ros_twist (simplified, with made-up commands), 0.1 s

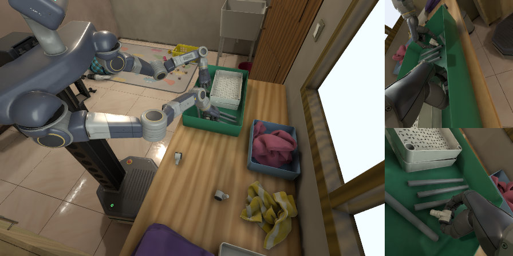R 565 197 28, -12 -5 -99, 92 37 -13, 30, tips 15 21 125, 24 66 126, 7 67 126, -10 42 56, -22 41 51. L 507 472 31, 14 2 -99, -16 99 0, 28, tips 15 -26 124, 24 -69 126, 6 -69 125, -10 -42 56, -22 -42 51. Base. Camera 547 -509 788, -7 64 -76, 99 12 1

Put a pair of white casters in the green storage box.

right_twist: {linear: {x: 0.000, y: 0.000, z: 0.000}, angular: {x: 0.00, y: 0.00, z: 0.00}}
right_gripper: {position: 0.035}
right_thumb: {thumb_x: -0.002, thumb_y: -0.022, thumb_z: 0.003}
right_index: {index_x: 0.001, index_y: 0.021, index_z: 0.000}
right_middle: {middle_x: 0.000, middle_y: 0.023, middle_z: 0.002}
right_ring: {ring_x: 0.000, ring_y: 0.000, ring_z: 0.000}
right_little: {little_x: 0.000, little_y: 0.000, little_z: 0.000}
left_twist: {linear: {x: 0.002, y: 0.010, z: -0.006}, angular: {x: 0.00, y: 0.00, z: 0.00}}
left_gripper: {position: 0.026}
left_thumb: {thumb_x: -0.009, thumb_y: 0.051, thumb_z: 0.000}
left_index: {index_x: 0.000, index_y: -0.030, index_z: 0.000}
left_middle: {middle_x: -0.001, middle_y: -0.030, middle_z: 0.000}
left_ring: {ring_x: 0.000, ring_y: 0.000, ring_z: 0.000}
left_little: {little_x: 0.000, little_y: 0.000, little_z: 0.000}
cmd_vel: {linear: {x: 0.000, y: 0.000}, angular: {z: 0.00}}
